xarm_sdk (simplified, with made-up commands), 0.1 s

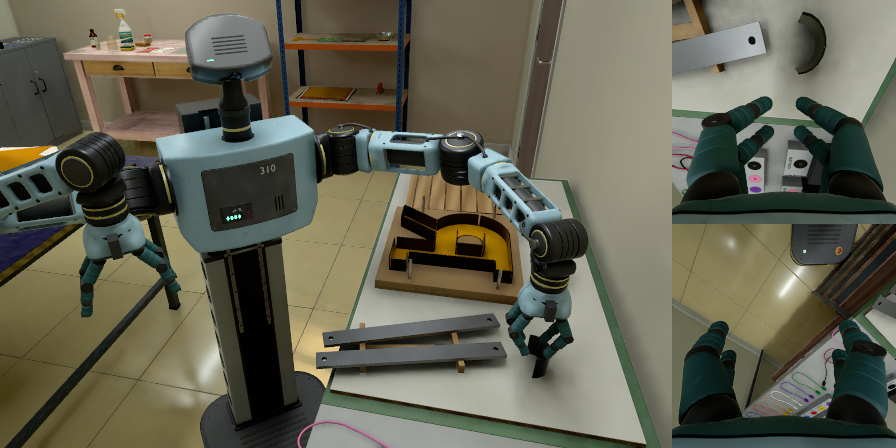R 337 -270 316, 0 0 -100, 0 100 0, 112, tips 19 -66 131, 19 66 131, -19 66 131, -19 -66 131. L 588 370 138, 0 0 -100, 56 83 0, 23, tips 19 20 131, 19 -20 131, -19 -20 131, -19 20 131. Base. Camera 1056 -228 794, -79 35 -50, 42 90 -3
right.set_servo_cartesian([337.4, -270.0, 315.5, -180.0, -0.1, 180.0])
right.set_gripper_position(850)
right.move_thumb(18.6, -65.9, 131.1)
right.move_index(18.6, 65.7, 131.2)
right.move_middle(-18.6, 65.7, 131.2)
right.move_ring(-18.6, -65.7, 131.2)
left.set_servo_cartesian([587.6, 369.7, 137.7, 180.0, 0.0, 145.9])
left.set_gripper_position(177)
left.move_thumb(18.6, 19.7, 130.9)
left.move_index(18.6, -19.8, 130.9)
left.move_middle(-18.6, -19.5, 130.7)
left.move_ring(-18.6, 19.8, 130.9)
base.move(0.0, 0.0, 0.0)

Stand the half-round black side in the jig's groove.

right.set_servo_cartesian([337.0, -269.8, 315.8, -180.0, -0.1, 180.0])
left.set_servo_cartesian([584.5, 373.8, 137.5, 180.0, 0.0, 145.9])
left.set_gripper_position(191)
left.move_thumb(18.6, 20.3, 130.9)
left.move_index(18.6, -20.7, 130.9)
left.move_middle(-18.6, -20.1, 130.6)
left.move_ring(-18.6, 20.3, 130.9)
